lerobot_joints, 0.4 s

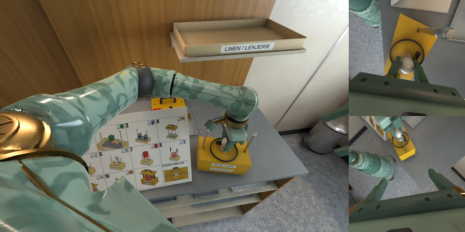R joints 91 24 -80 55 -102 107 70, 572 -121 289, -16 47 -87, 95 31 0, 110. L joints 78 27 -90 90 106 -99 -134, 479 108 132, 1 -1 -100, 75 66 0, 33. Torso joints 409. Base. Head 39 46. Camera 106 51 617, 54 44 -72, 63 -78 0
{"right_j1.pos": 90.7, "right_j2.pos": 24.0, "right_j3.pos": -80.0, "right_j4.pos": 55.3, "right_j5.pos": -102.4, "right_j6.pos": 107.2, "right_j7.pos": 69.6, "right_grip.pos": 100, "left_j1.pos": 78.3, "left_j2.pos": 26.6, "left_j3.pos": -89.5, "left_j4.pos": 90.1, "left_j5.pos": 105.9, "left_j6.pos": -99.1, "left_j7.pos": -133.7, "left_grip.pos": 30, "t1.pos": 408.9, "forward.pos": 0.0, "left.pos": 0.0, "turn_left.pos": 0.0, "pan.pos": 39.0, "tilt.pos": 46.0}

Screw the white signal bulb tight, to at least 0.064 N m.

{"right_j1.pos": 90.7, "right_j2.pos": 24.0, "right_j3.pos": -80.0, "right_j4.pos": 55.4, "right_j5.pos": -102.4, "right_j6.pos": 107.2, "right_j7.pos": 69.6, "right_grip.pos": 100, "left_j1.pos": 78.3, "left_j2.pos": 26.5, "left_j3.pos": -89.4, "left_j4.pos": 89.9, "left_j5.pos": 106.2, "left_j6.pos": -99.2, "left_j7.pos": -134.1, "left_grip.pos": 44, "t1.pos": 408.9, "forward.pos": 0.0, "left.pos": 0.0, "turn_left.pos": 0.0, "pan.pos": 38.9, "tilt.pos": 46.0}
